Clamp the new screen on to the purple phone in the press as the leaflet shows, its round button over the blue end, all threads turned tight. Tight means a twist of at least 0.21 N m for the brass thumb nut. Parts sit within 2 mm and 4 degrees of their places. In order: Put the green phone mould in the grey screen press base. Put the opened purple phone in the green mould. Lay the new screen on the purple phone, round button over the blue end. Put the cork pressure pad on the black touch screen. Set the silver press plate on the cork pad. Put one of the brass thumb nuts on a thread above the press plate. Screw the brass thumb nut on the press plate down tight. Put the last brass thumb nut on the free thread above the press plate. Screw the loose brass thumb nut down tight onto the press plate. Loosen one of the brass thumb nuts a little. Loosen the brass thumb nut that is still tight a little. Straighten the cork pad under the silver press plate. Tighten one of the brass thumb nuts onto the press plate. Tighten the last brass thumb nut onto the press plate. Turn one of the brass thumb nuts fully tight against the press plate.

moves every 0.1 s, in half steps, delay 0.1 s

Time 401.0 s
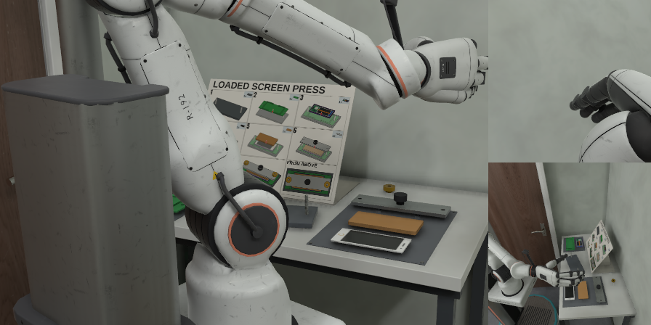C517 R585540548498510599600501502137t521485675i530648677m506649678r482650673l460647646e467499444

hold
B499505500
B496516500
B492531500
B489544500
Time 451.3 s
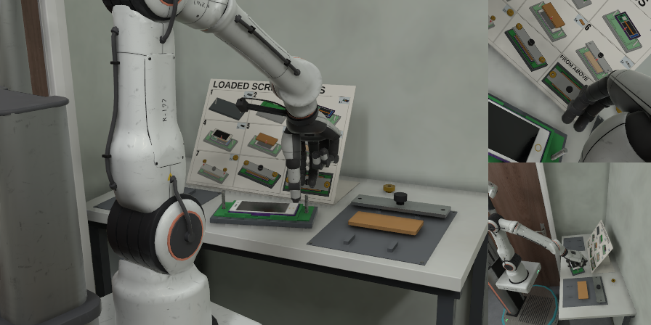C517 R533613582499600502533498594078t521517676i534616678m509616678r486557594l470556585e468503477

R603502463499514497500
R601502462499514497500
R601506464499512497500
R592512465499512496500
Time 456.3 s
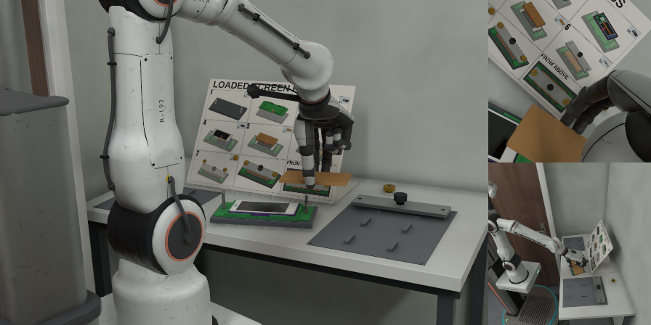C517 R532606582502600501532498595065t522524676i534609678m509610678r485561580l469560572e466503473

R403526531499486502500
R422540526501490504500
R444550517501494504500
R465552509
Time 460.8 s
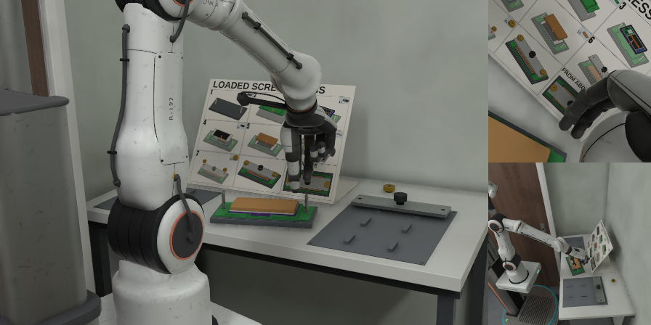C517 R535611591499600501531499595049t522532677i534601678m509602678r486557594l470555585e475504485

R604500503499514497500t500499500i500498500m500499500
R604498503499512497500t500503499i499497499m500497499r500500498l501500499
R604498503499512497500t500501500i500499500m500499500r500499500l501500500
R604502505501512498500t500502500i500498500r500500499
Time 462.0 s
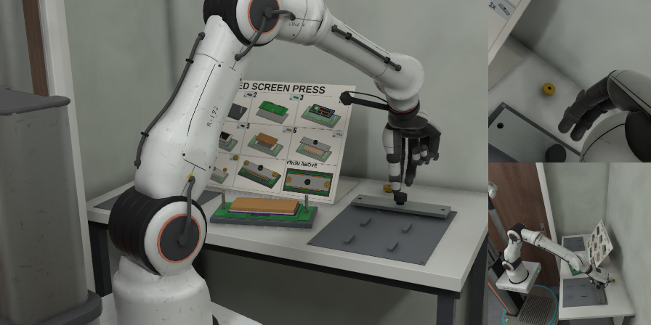C517 R587616594499600499548501588042t521535677i534598678m509598678r486557594l470556585e502515503

hold
hold
R501512496502502501500
R501522496
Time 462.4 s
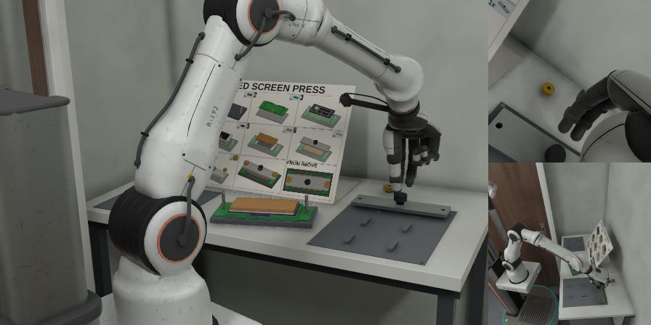C517 R587616594500600499548501588042t521535677i534598678m509598678r486557594l470556585e502515503

R499524496
R499516497
R499514497
R499512497
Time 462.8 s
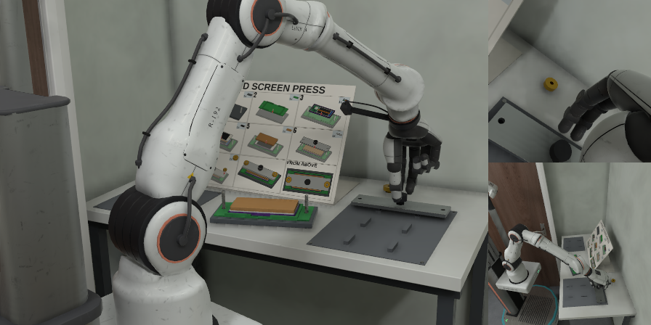C517 R587621594499600500548501588042t521535677i534598678m509598678r486557594l470556585e503516503

R498508499
R498504499
hold
hold
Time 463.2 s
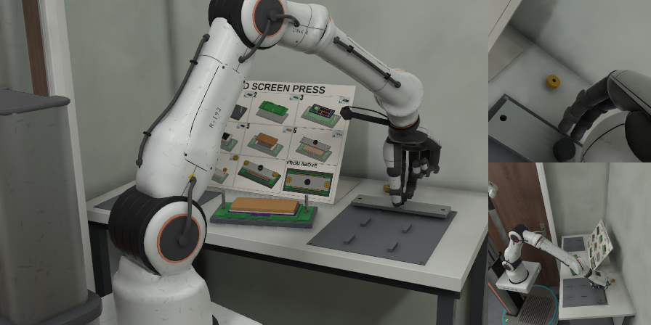C517 R587623594499600500548501588042t521535677i534598678m509598678r486557594l470556585e503516504

R501498498t500503500i500497500m500497500
Rt500505500i500495500m500495500
Rt500505500i500495500m500495500
Rt500504500i500495500m500495500
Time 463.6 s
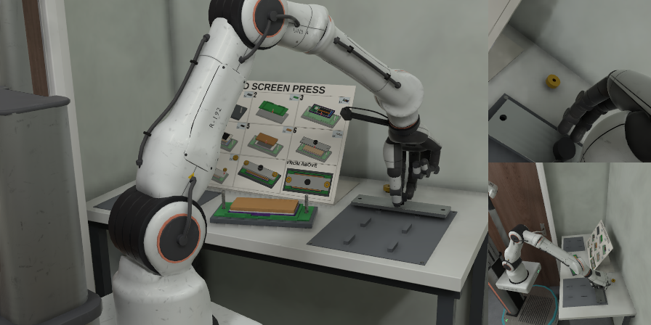C517 R587623594499600500548501588034t522539677i534593678m509594678r486557594l470556585e503516504

Rt500504500i500495500m500495500
Rt500504500i500495500m500495500
Rt500499500i500495500m500495500
Ri500495500m500495500
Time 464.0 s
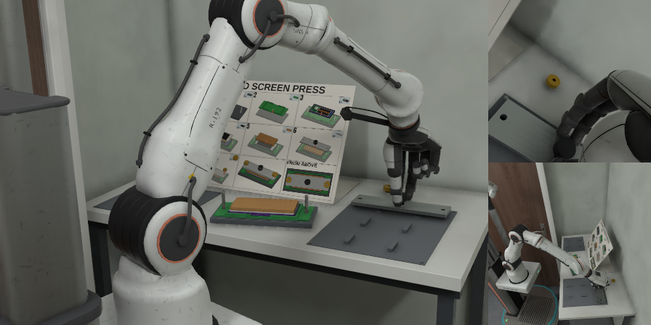C517 R587623594499600500548501588025t522542677i534588678m509588678r486557594l470556585e503516504

Ri500499500m500494500
Rt500510498i499496499m500496498r500500499l500500499
Rt501521495i498493497m499494496r500500496l501500496
Rt502521494i499492497l501501496
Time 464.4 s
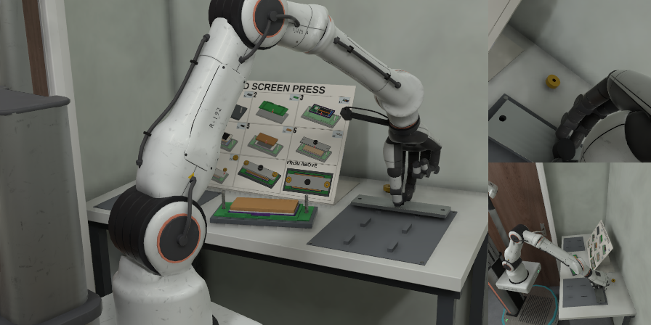C517 R587624594499600500548501588022t521542677i533585678m509585678r486557592l470556583e503516504

Rt502518495r500500496l501501496
Ri499491497m500492497r500500496l501501496
Rr500500496
Rr500501496l500501497
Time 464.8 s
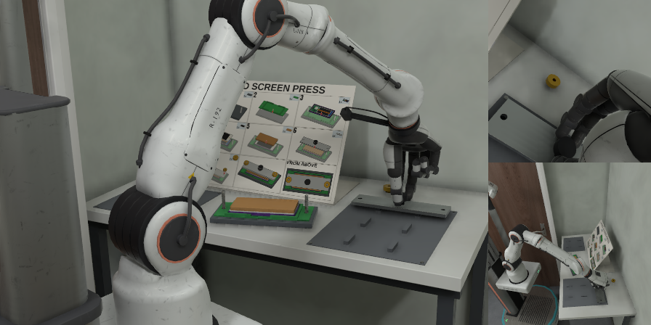C517 R587624594499600500548500588021t522544676i534586678m509586677r486557587l470557578e503516504

Rr500501496l500501497
hold
Rr500501496l500501497
hold
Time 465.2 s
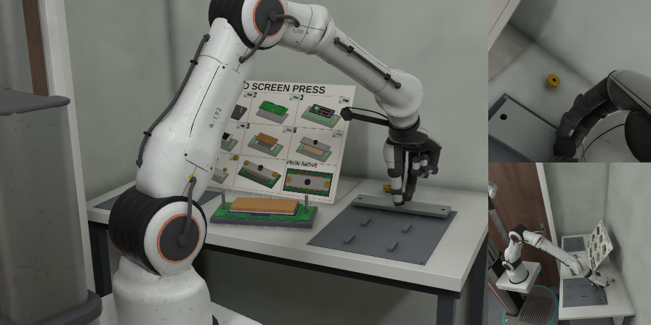C517 R587624594499600500548500588021t522544676i534586678m509586678r486558583l470558575e503516504

R498496499
Rr499502498l500501499
R499496497
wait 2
R498474499
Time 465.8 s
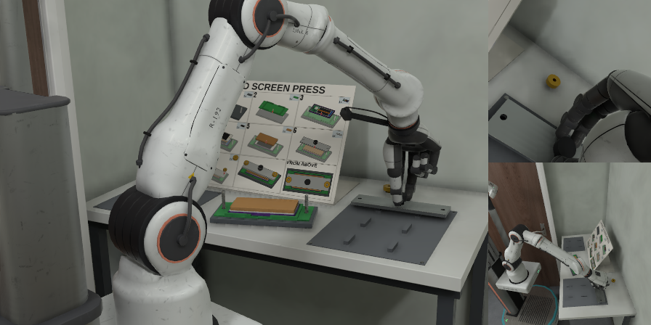C517 R587624594499600500548501588021t522544676i534586678m509586678r486560580l469560573e503516504

R494448498
R484424497t501519495i498489497m500491497r500501499
R470412496500498500500t502522494m500490496
R446412497500494500500t502524493i497487496m500489495
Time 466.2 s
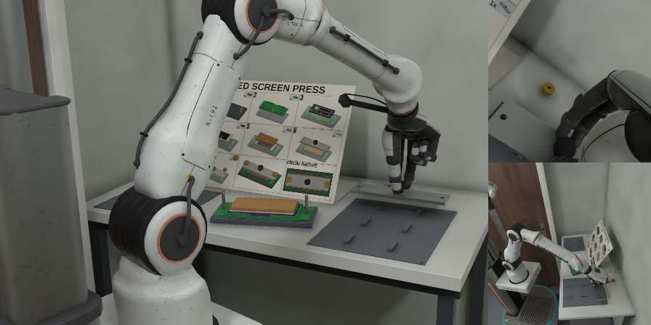C517 R585612594500600500548500588021t521544676i534586678m509586678r486560579l469560573e497512500

R423426495498490499500
R405448495497488501500
R396468495499488502500
R390484495499488502500
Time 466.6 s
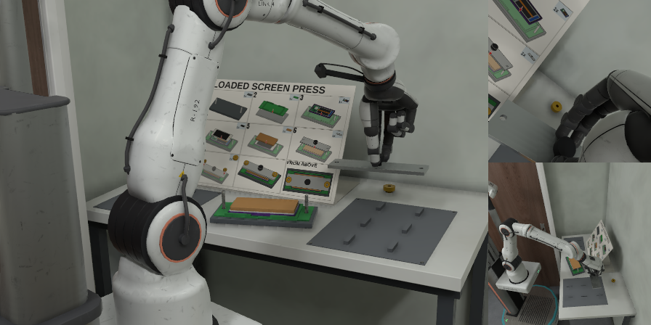C517 R571599593500600500543500590021t522544676i534586678m509585678r486561579l469560572e488507494

R391492493499488502500
R391498493499488504500
R391498493499488504500
R391500493499488502500
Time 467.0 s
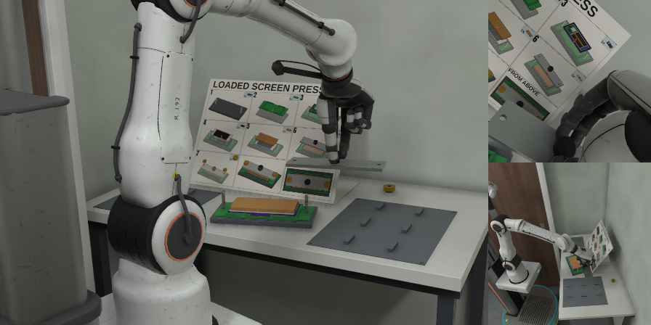C517 R544597592500600500534500594021t522544676i534586678m509585678r486561579l469560572e472503482

R391502493499488502500
R392510493499488504500
R405516495499490504500
R423528495499492504500
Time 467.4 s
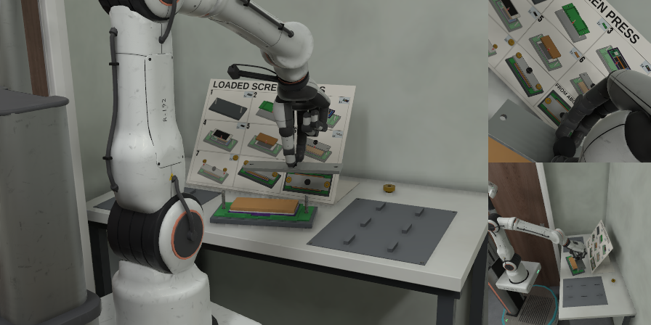C517 R523598590501600500527500596021t522544676i534586678m509585678r486561579l469560572e466503474

R442536495
R465538497499498502500
R484532499
R496518499
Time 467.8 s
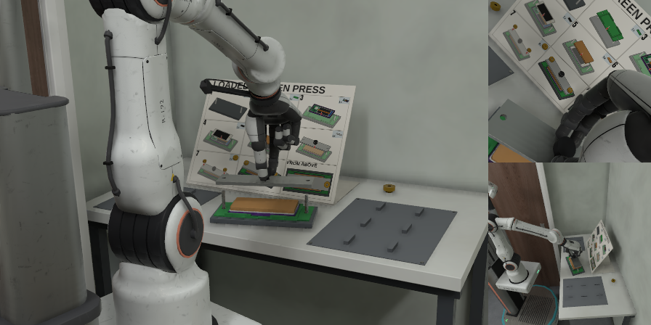C517 R510607590500600499523501597021t522544676i534586678m509585678r486561579l469560572e465503472

hold
hold
hold
hold
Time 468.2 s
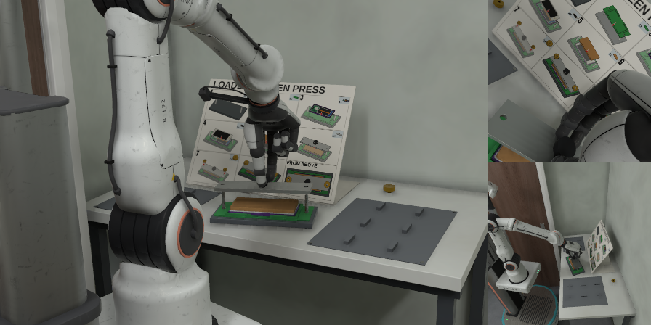C517 R509609590500600499523501597021t522544676i534586678m509585678r486561579l469560572e465503472

R501500498502500501500
R501502496504500501500
R501504496
R501502498
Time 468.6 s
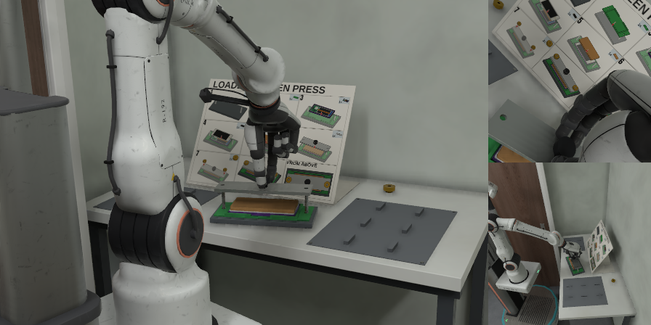C517 R509609590499600501523500597021t522544676i534586678m509585678r486561579l469560572e465503472

R501506498
R501508498
R501508498
R501508498
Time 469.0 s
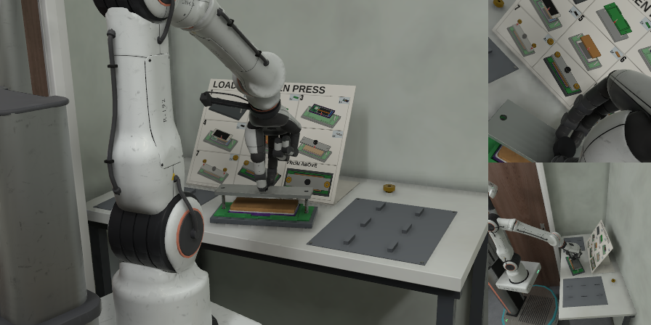C517 R510611590499600501523500597021t522544676i534586678m509585678r486561579l469560572e466503473

R501508498
R499508497
R499508497
R501508498
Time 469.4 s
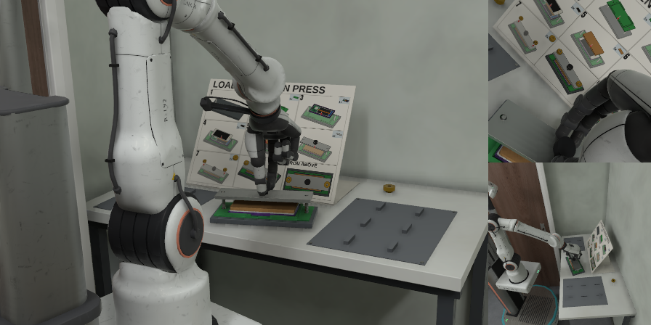C517 R509614590499600501523500597021t522544676i534586678m509585678r486561579l469560572e466503474

R502508501
R501508498
R499506497
R501504498
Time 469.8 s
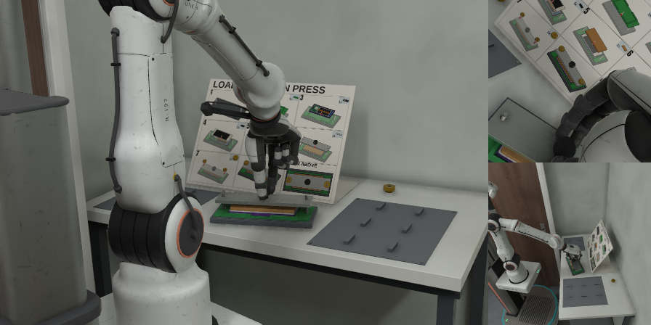C517 R509616590499600501523500597021t522544676i534586678m509585678r486561579l469560572e467503475

R501502498
R501502498
R501502498
R501502498
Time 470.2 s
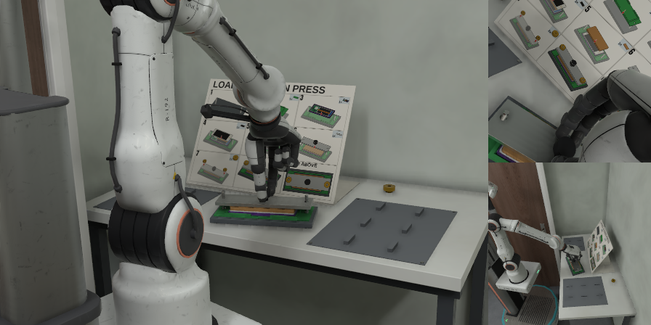C517 R510618590499600501523499597021t522544676i534586678m509585678r486561579l469560572e467503476

R501502498
R499504497
R501496498
hold
hold
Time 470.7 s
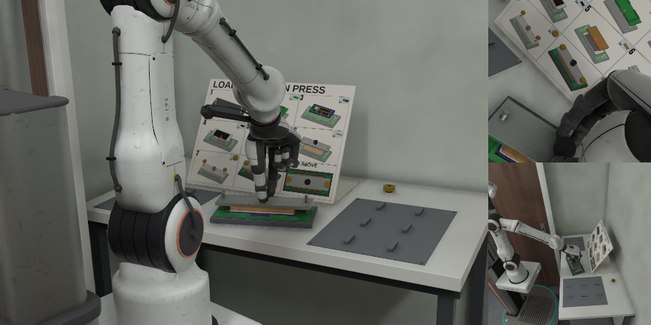C517 R510617590499600501523500597021t522544676i534586678m509585678r486561579l469560572e467503476

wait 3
R499500497t501514497i499492498m499494498
Rt500501500i500499500m500499500
Rt500499500i500501500m500501500
Rt500499500i500502500m501502500
Rt500499499i500502499m500502499
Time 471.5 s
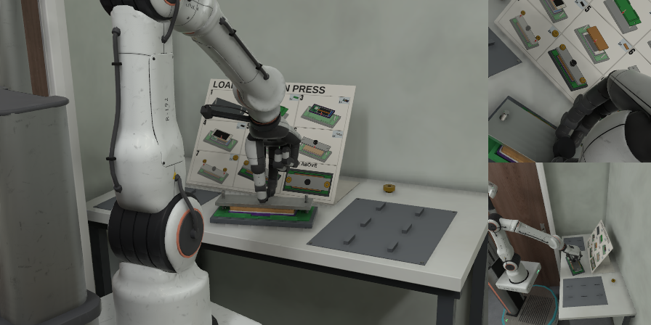C517 R509617590499600501523499597024t521542677i534587678m509587678r486561579l469560572e467503476

Rt500498500i500503500m500502500
Rt500492500i499509500m500509500r500498503l500499502
Rt500490500i499511500m500512500r500497509l501497507
Rt500494500r500499507l500498504
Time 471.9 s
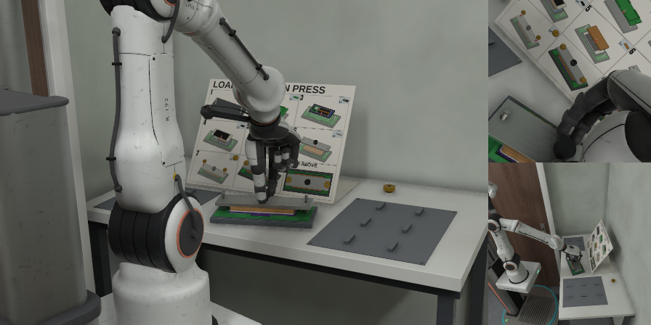C517 R509618590499600501523500597040t521535677i533596678m509596678r486558583l469558575e467503476

Ri500504500m500504500r500499504l501498507
Rr500500503l501499506
hold
Rr500500503
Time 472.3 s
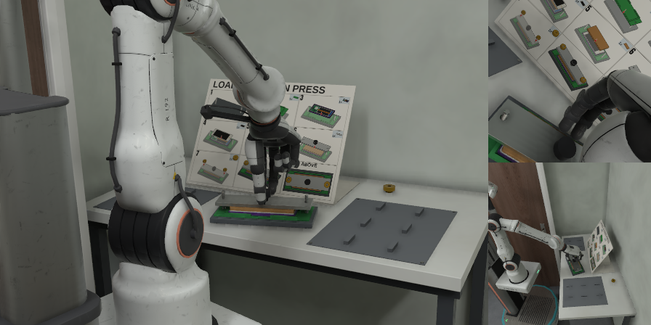C517 R509618590499600501523500597046t521533677i533600678m509600678r486558589l470556583e467503476

Rr500500503l500500501
Rr500500503
Rr500500503
Rr500499502
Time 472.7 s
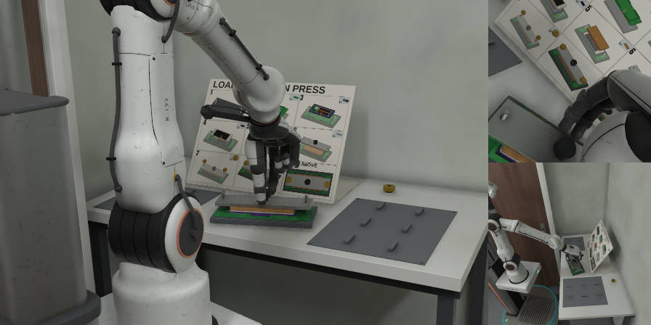C517 R509618590499600501523500597046t521533677i533600678m509600678r486558593l469556584e467503476

hold
hold
hold
R503500499
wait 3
R501482498
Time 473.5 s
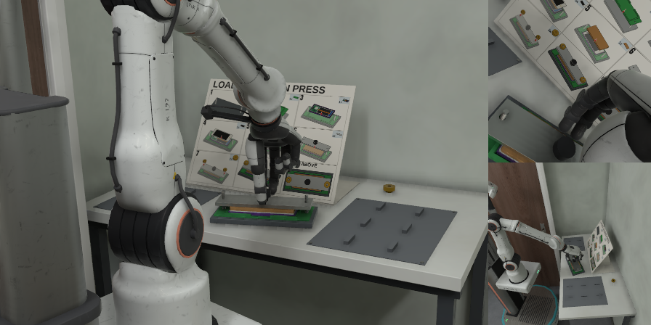C517 R510618590499600501523500597046t521533677i533600678m509600678r486557594l469556584e467503476

R499464497
R501456498
R500464500
R500478500
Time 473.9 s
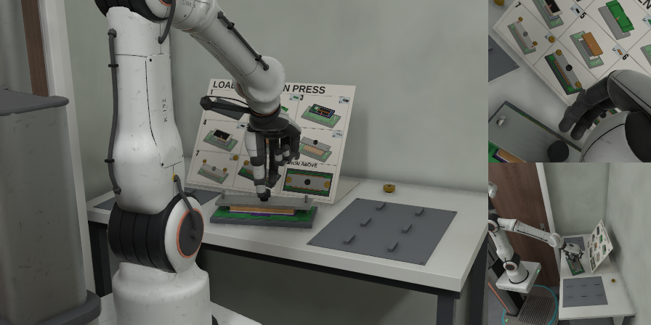C517 R510612590499600501523499597046t521533677i533600678m509600678r486557594l469556584e466503473

R501492498500500500500
R501498498
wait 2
Rt500495501i500507502m499494497
Rt500480503i497523503m498476481
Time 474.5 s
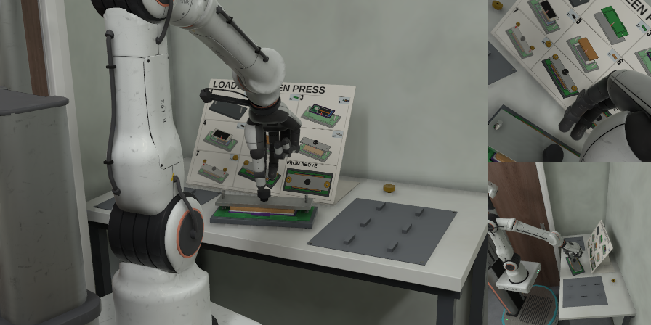C517 R510609590499600501523499597046t521533677i533600678m509600678r486557594l469556584e465503472

Rt500464501i492537501m498464456
Rt501461498i491537497m500470444
Rt501472496i492524495m501488457
Rt500486497i497510497m501501478
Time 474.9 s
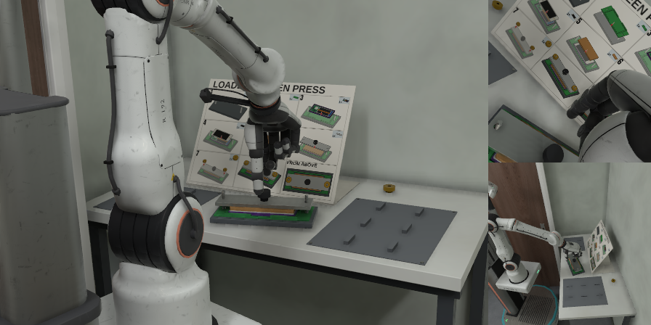C517 R510609590499600501523499597081t521498678i526638680m507563632r486557594l469556584e465503472

Ri498503499m501499492
Rm501500493
R501496498
R501480498
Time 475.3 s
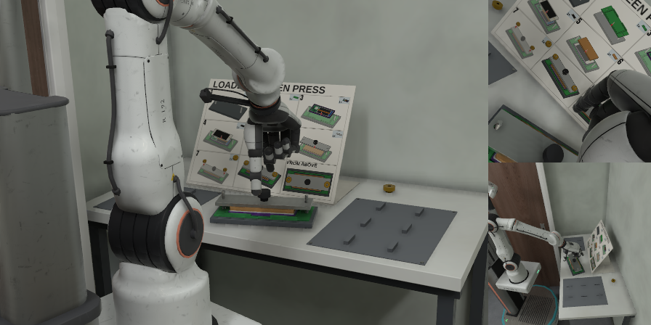C517 R510609590499600501523499597099t521485675i522648677m509561607r486557594l469556584e465503472

R500458500t500502501i499498501
R497430503t500508501i499493501
R493412508t500512501i500489501
R487404519t500513501i500490500
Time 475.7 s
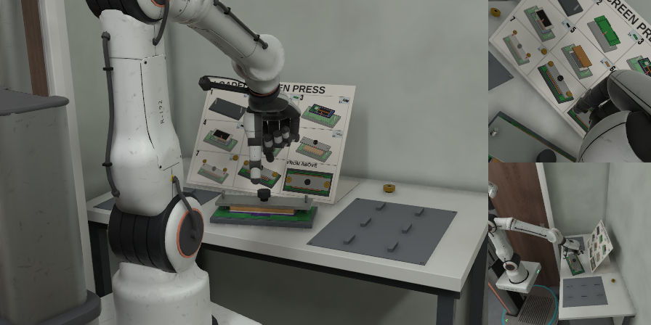C517 R509601590499600501523499597095t522487676i521643678m509562605r486557594l469556584e464503469

R482404530500496500500i500492499
R471414543498494499500i500491499
R461424559499492497500i500488500
R454448573499492497500t500502498i500488500
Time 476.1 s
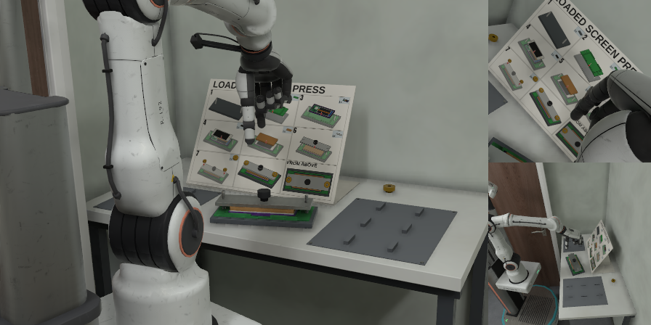C517 R505580597500600501522499598074t522501679i521630678m509562605r486557594l469556584e464503469

R450468580499492497500t500508499i500487500
R445484587499490496500t500511500i500488500
R443494586501490496500t500512500i500488500
R443500586503492497500t500512500i500488500
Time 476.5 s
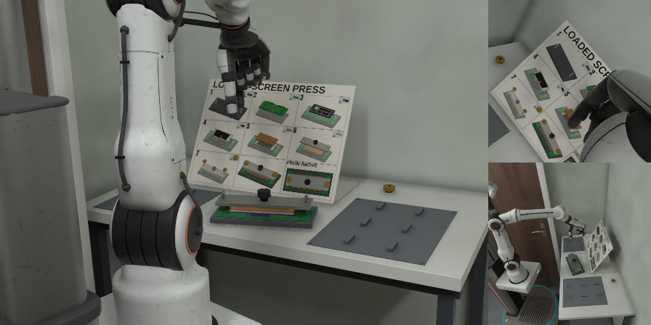C517 R495572615504600499515500599059t522508677i521613678m509562605r486557594l469556584e468503482

R445500589503492497500t500511500i500489500
R445500589503490497500t500511500i500495500
R445500587503490499500t500511500i500496500
R445500587503492497500t500511500
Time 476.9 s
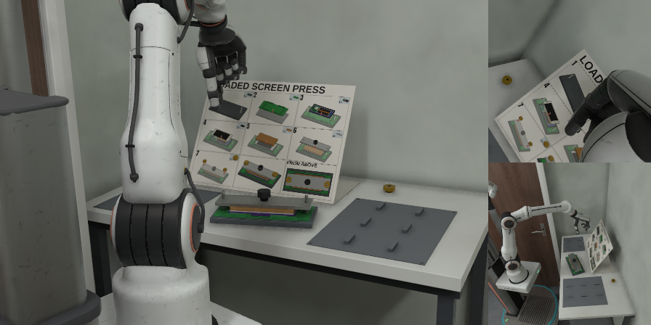C517 R481572637507600499508501600036t522524677i522600678m509562605r486557594l469556584e469508504

R443500586503492497500t500501500i500497500
R444500585503490497500t500508499i501489498m500500497r500501497l501500498
R446500585503490497500t500504500i499500500m499500500r499500500l501500501
R449504582503492497500t500507499i500496499m499500500r500500499l501500500
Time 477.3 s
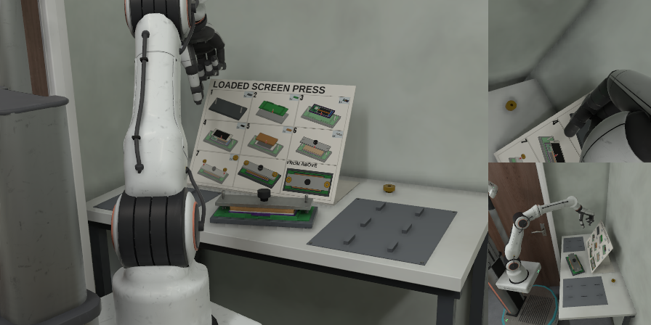C517 R469572657510599499501501600024t522533676i522593677m509562603r486557592l470556583e466518524

R450508580503492497500t499500500i499505501m500500502r500500502l500499501
R453526577503490497500r500500501
R454546573503490497500l500500501
R463568561503492497500
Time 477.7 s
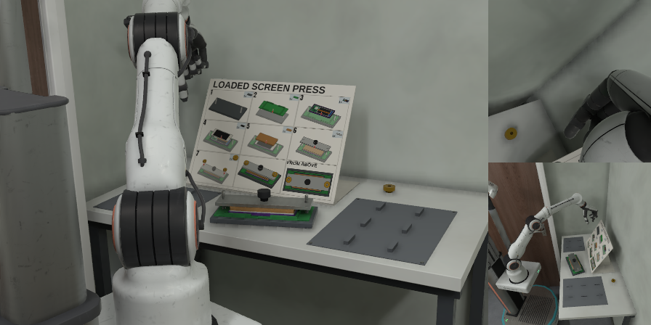C517 R458576675513599500494501600024t521535676i522597678m509562605r486557594l470555584e462536543

R469582549503492497500i500501500
R478590535503494497500
R485598527504494499500
R490598518
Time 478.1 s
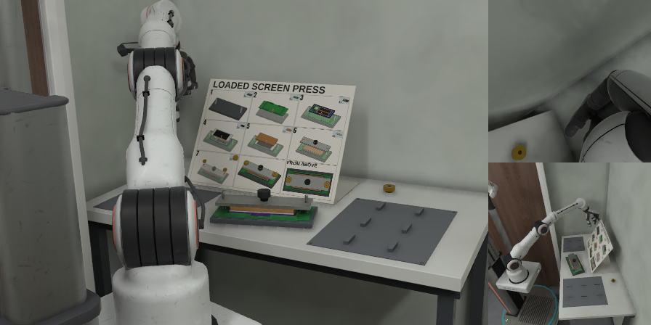C517 R451595685516599500489501599025t521534676i522598678m509562605r486557594l470556585e459546550

R494594511
R498582506
R500568500
R501552498
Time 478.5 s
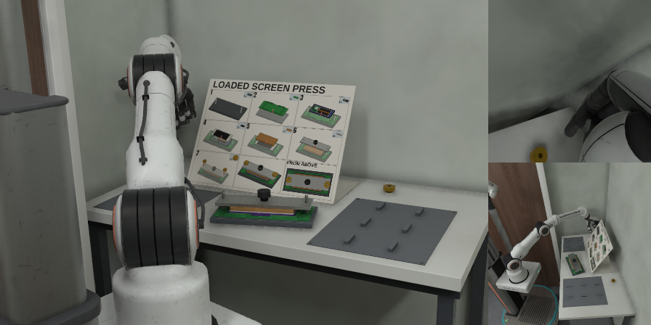C517 R450613688516599501488501599025t521534676i522598678m509562605r486557594l470556585e459548551

R501536498
R501518498
R501506496
hold
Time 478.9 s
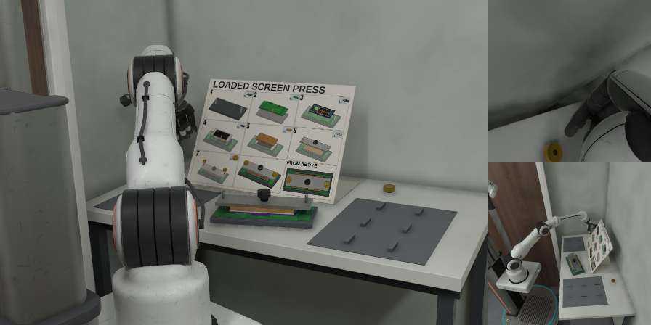C517 R450622688516599502488500599025t521534676i522598678m509562605r486557594l470556585e459548552

hold
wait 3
R499496496
hold
hold
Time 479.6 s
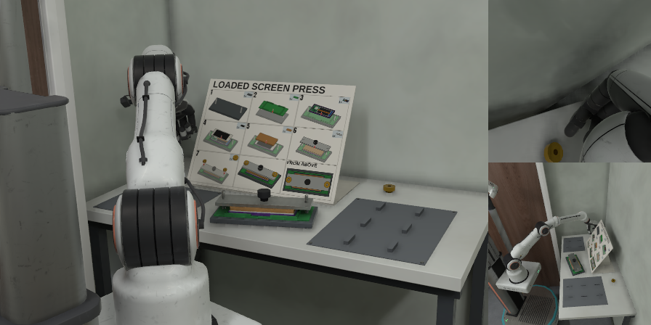C517 R450622688516599502488500599025t521534676i522598678m509562605r486557594l470556585e459548551

hold
R504512499
R506524500
R504526499
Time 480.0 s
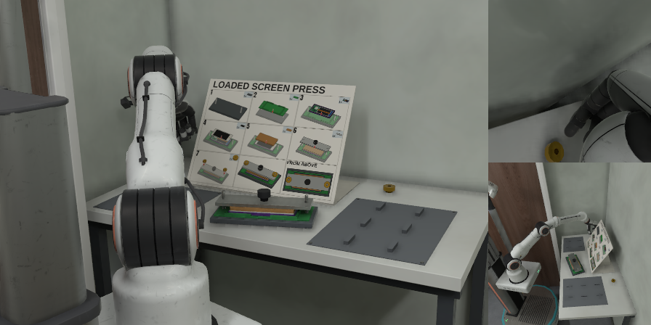C517 R450624688516599502488500599025t521534676i522598678m509562605r486557594l470556585e459548552

R501516498
R499510496
R501506496
R501502498500502500500
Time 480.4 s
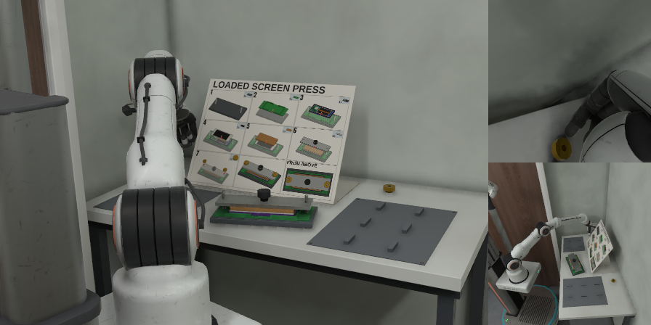C517 R450628688516599502488500599025t521534676i522598678m509562605r486557594l470556585e459549552

R501502498
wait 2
Rt500502500i499498500
Rt500504500i499495500
Ri500495500
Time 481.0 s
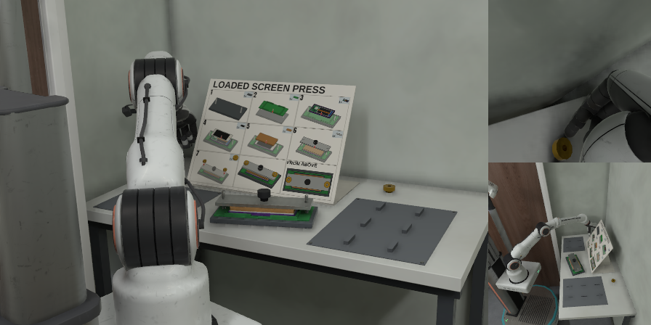C517 R451628688516599502489500599023t521535676i521597678m509562605r486557594l470556585e459550552

Rt500504500i500494500
Rt500503500i500494500
Rt500503501i500494500
Rt500503500i501493499
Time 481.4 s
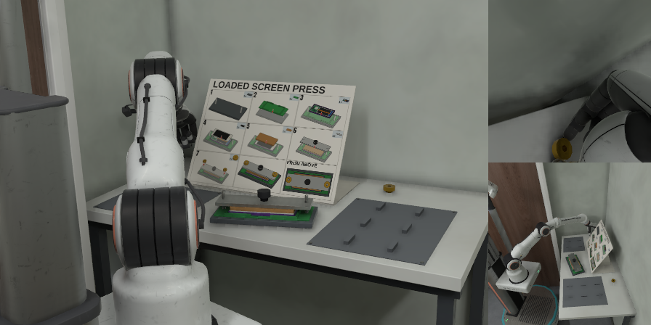C517 R451628688516599502489500599016t521540676i521592679m509562605r486557594l470556585e459550552

Rt500504500i501493499
Rt500502499i500497499
Rt501506498i501494498m500500499r500500498l501500498
Rt501511497i502489497m500499495r500500496l501500496
Rt501513497i502487497r500500496
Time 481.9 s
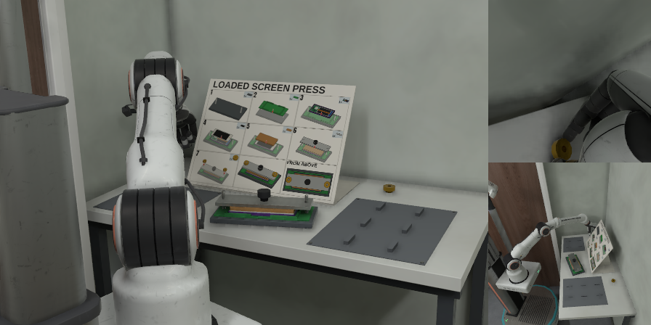C517 R451628688516599502489500599013t521541676i522588678m509562605r486557594l470556584e459550552

Rm500500495r500500496l501501496
Rm500500495r500500496l501501496
Ri502488496r500500496
Rm500500496r500501496l500501497
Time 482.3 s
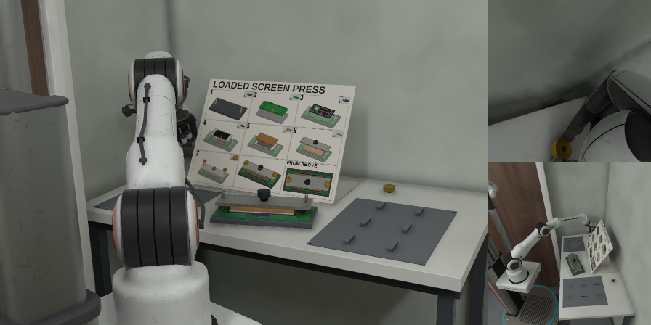C517 R451628688516599502489500599011t521542676i522587678m509562599r486557588l470557579e459550552

Rm500500496r500501496l500501497
R499496496
R499480496m500500496r500501496l500501497
R499454496
